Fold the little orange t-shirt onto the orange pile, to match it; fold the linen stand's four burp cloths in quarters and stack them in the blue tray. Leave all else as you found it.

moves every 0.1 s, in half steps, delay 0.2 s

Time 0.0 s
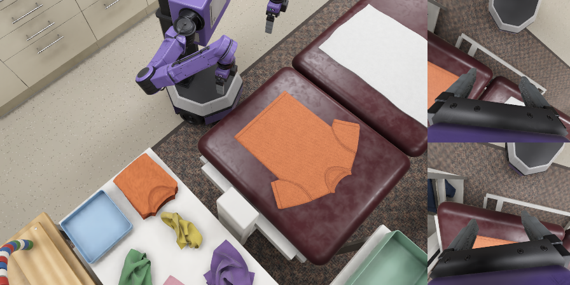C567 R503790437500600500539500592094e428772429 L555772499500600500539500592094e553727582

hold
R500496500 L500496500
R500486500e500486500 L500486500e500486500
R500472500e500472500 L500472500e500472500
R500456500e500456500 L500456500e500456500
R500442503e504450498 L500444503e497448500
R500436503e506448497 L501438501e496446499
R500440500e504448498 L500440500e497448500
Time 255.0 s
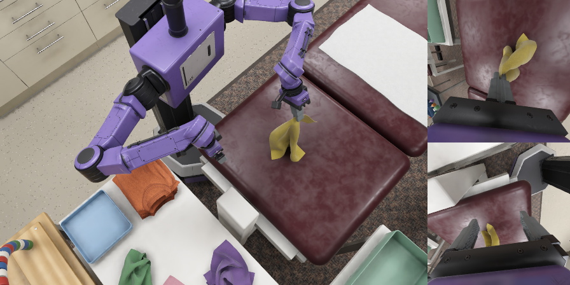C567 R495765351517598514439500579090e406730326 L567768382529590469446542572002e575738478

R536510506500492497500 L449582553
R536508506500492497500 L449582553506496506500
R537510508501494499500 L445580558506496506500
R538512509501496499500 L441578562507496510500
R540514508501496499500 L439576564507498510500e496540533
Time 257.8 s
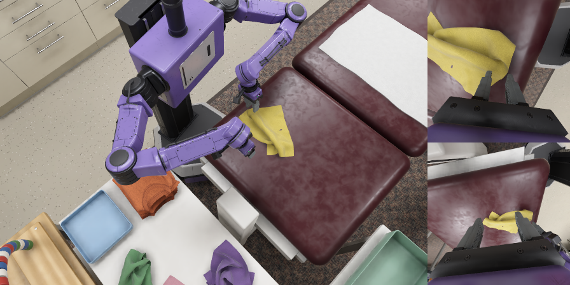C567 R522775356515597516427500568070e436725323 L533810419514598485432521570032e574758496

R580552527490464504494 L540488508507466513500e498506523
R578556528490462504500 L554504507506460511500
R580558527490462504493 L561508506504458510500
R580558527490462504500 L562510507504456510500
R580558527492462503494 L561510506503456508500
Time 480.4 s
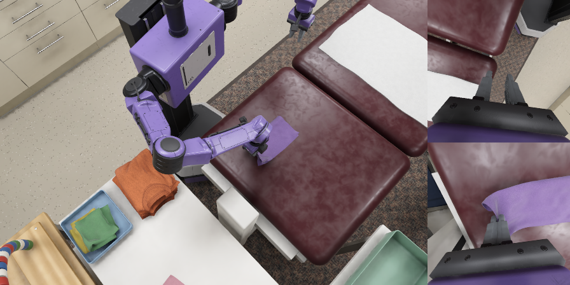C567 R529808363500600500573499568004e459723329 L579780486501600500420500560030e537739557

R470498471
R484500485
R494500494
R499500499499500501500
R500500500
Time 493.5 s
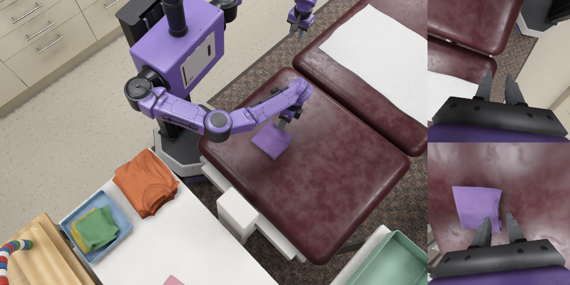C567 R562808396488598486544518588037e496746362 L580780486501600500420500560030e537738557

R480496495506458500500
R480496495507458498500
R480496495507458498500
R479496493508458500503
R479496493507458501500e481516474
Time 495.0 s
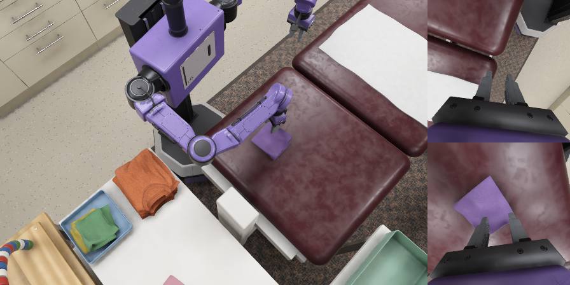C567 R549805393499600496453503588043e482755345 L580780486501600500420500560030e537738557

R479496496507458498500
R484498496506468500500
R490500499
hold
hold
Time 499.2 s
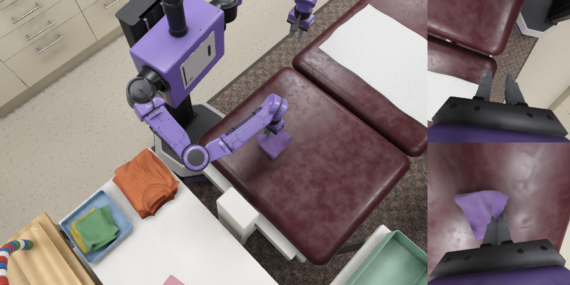C567 R548808387501600500428501569005e478761342 L580780486501600500420501560030e537738557

hold
hold
hold
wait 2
R486474486496502496500
R473446474490504490500
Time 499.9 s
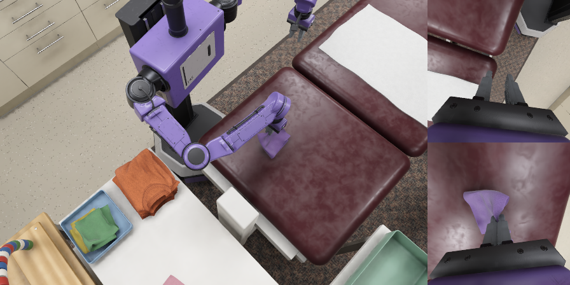C567 R549806387500600500428500569005e478760342 L580780486501600500420500560030e537738557

R461422463487506488500e468450458
R458418460487506488500e464452460
R459418458487506488500e461452463
R458420457486506489500e458446463
R444430449490512490500e441452457
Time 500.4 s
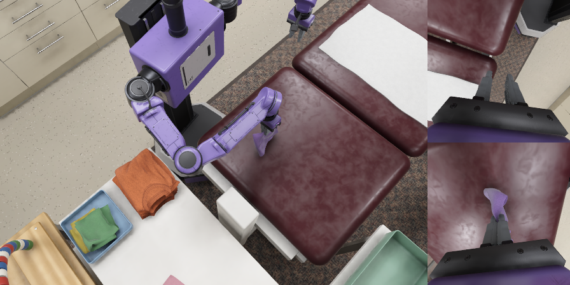C567 R542792380509599492431512571005e471751334 L579780486501600500420500560030e537738557

R429444441494516492500e421458452
R418454433497520494500e407466453
R414458428498520496500e401470458
R414460428498522496500e394472463
R414458428500522494500e385476470
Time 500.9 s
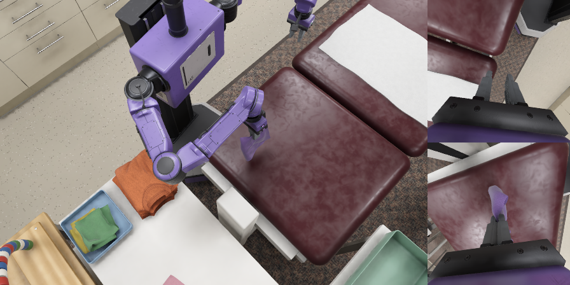C567 R527780368514598486440520577005e455743325 L579780486501600500420500560030e537738557

R412458430500522494500e382478479
R411458428500522494500e379482487
R411460428498522496500e382486496
R414462428500522497500
R413472426500524497500
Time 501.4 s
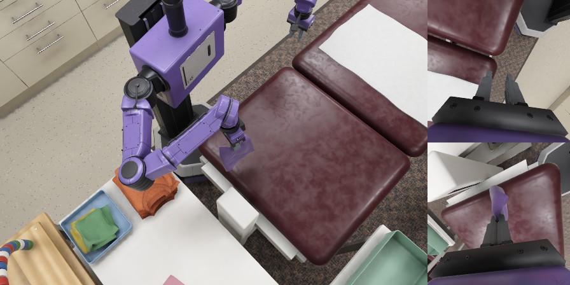C567 R508771353517597484454523586005e429739321 L579780486500600500420500560030e537738557

R412484424499526499500
R411494423497528500500
R411496423497530500500
R412498421499530501500
R412498421499532501500
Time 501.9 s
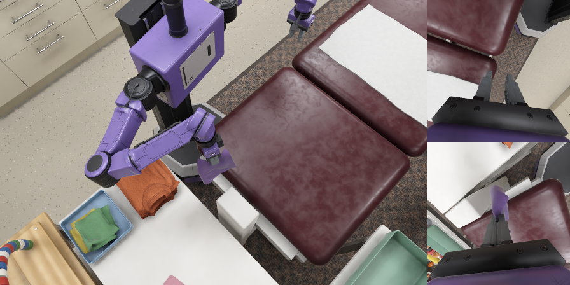C567 R490767337515597480471524592005e404737326 L579780486501600500420500560030e537738557

R412498421497530500500
R412496421497530500500
R411496423497530500500
R411498423499530499500e433498558
R411498423499530499500
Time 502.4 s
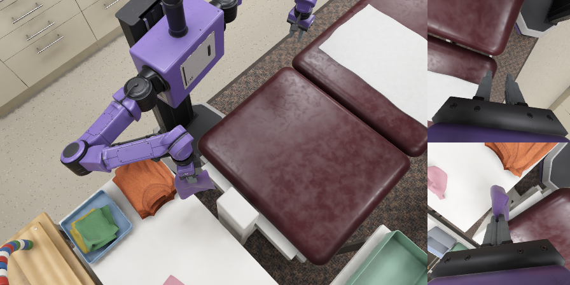C567 R471766321510596476492525596005e385738336 L579780486501600500420500560030e537738557

R409498424497530500500
R401500433499532501500
R393506442500534503500
R386508449500536503500
R384510453499536504500
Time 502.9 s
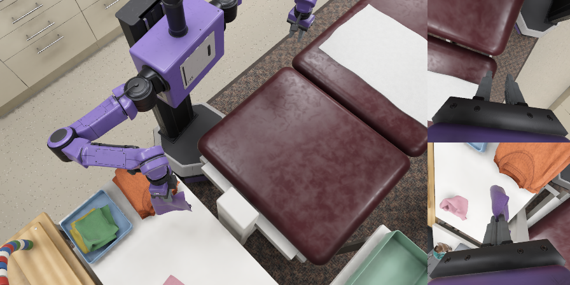C567 R450766306505596473514526596005e373739349 L580780486501600500420500560030e537738557

R383510454499536504500
R384510453500536506500
R384510453502536504500
R384508453500536506500
R383510454499536504500
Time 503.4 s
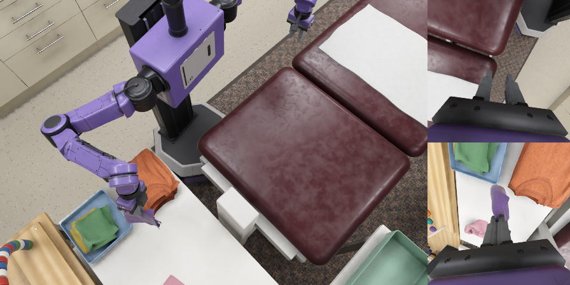C567 R426769295495596474537526589005e365740360 L579780486501600500420500560030e537738557

R383510457499536504500
R393516470499530504500
R402524481499526504500
R411530492499522504500
R412532496499520504500
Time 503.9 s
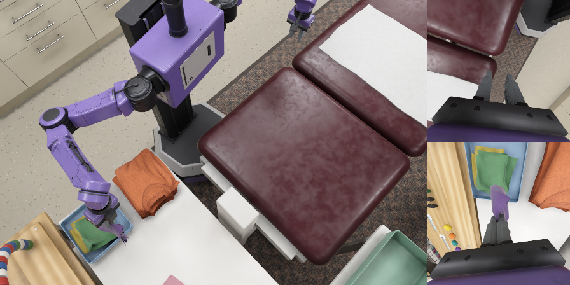C567 R402772288486596476557528578005e362741367 L579780486501600500420500560030e537738557

R412532499500518506500
R414532498500518506500
R414532498500518506500
R418530496499518504500e495522523
R441520498
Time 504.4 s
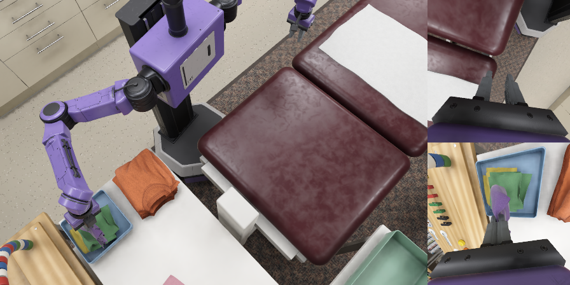C567 R383779287480595478566530569005e360743374 L579780486501600500420500560030e537738557

hold
hold
hold
R500500500
hold
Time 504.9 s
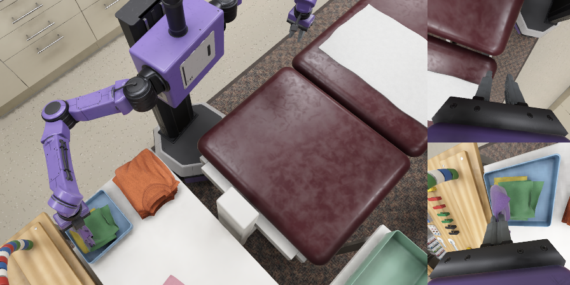C567 R375781287478595478569531565005e360746376 L580780486501600500420500560030e537738557

hold
hold
hold
hold
hold
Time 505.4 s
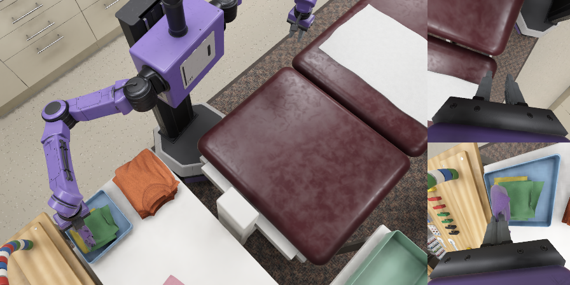C567 R375781287478595478569531565005e360746376 L579780486501600500420500560030e537738557

R487504488496502504500
R474508475492502509500
R465510467489500512500
R465512467489500512500
R480518481490500510500
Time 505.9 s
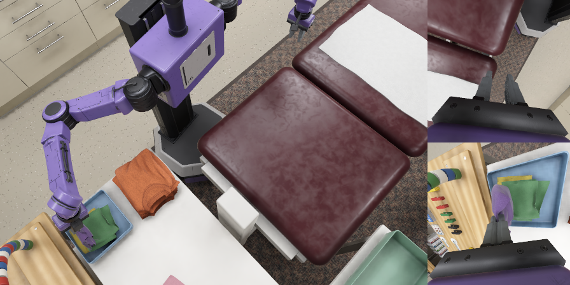C567 R372782284474593476568536564005e360747375 L579780486501600500420500560030e537738557

R499524499492500509500
R513528512
R519530518494500506500e498514517
R525534524494500506500
R530538529493500507500
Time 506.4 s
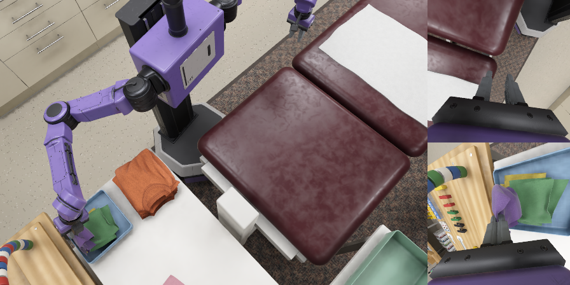C567 R371788283468590470566543562005e360749377 L580780486501600500420500560030e537738557

R535540533493500507500
R536538535493500507500
R533536532494500506500
R530536529494500506500
R527538526494500506500e499510516
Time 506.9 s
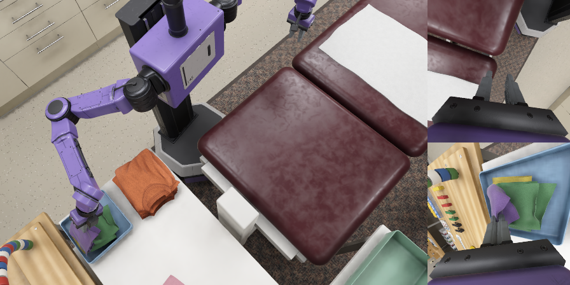C567 R378796289463587466563550560005e359751382 L580780486501600500420501560030e537738557

R526538525494500506500
R526536525493500504500
R525534524e499490504
R517524517497500503500e497484500
hold
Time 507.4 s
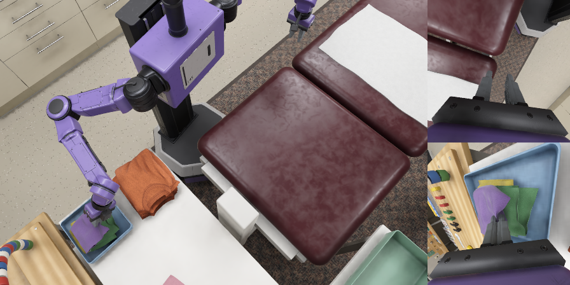C567 R384804295460584462561555557005e359751385 L579780486501600500420500560030e537738557

hold
R501500501
hold
hold
R506502508
R512504514499500501510e499482499
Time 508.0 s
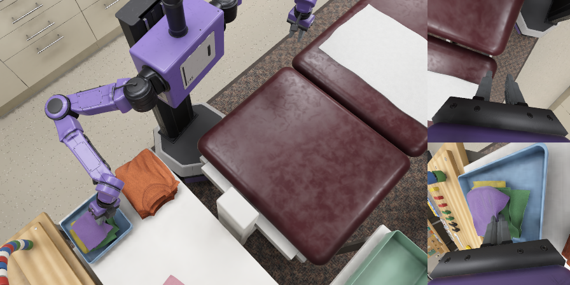C567 R385805296460583462560556557005e358750385 L579780486501600500420501560030e537738557

R512504514499500501506
R507502507500500500510
R504498504
R504498504500500500512
R512496511501500499500
